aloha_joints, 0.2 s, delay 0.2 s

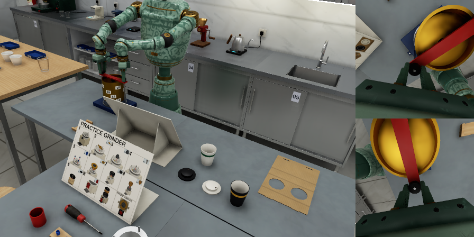R joints 77 6 -72 45 102 -109 161, 590 -98 232, 0 -1 -100, 100 1 0, 29. L joints 76 4 -68 42 99 -110 -160, 592 90 231, 0 0 -100, -77 -64 0, 28. Torso joints 434. Base. Camera 1790 1216 939, -73 -43 -52, -54 84 5
[1.323, 0.065, -1.193, 0.740, 1.726, -1.920, -2.786, 0.26, 1.338, 0.103, -1.253, 0.786, 1.776, -1.907, 2.816, 0.26, 0.434, 0.000, 0.000, 0.000]

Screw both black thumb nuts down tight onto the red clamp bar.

[1.322, 0.069, -1.189, 0.743, 1.729, -1.915, -2.689, 0.35, 1.334, 0.104, -1.247, 0.791, 1.771, -1.911, 2.729, 0.40, 0.434, 0.000, 0.000, 0.000]
